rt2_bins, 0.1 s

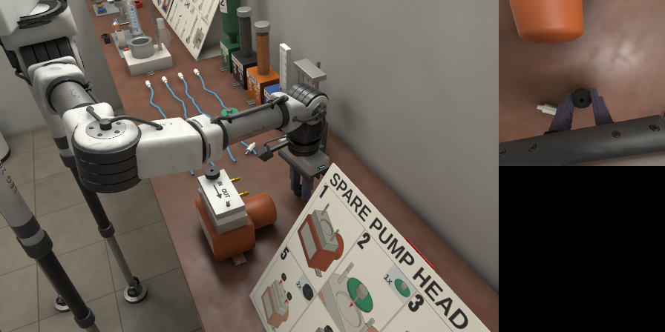R 727 -142 29, -1 1 -100, -47 88 1, 28. Base. Camera 601 -773 662, 2 75 -66, 100 -7 -5

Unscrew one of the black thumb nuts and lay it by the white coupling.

0 128 128 124 128 128 128 208 128 128 128
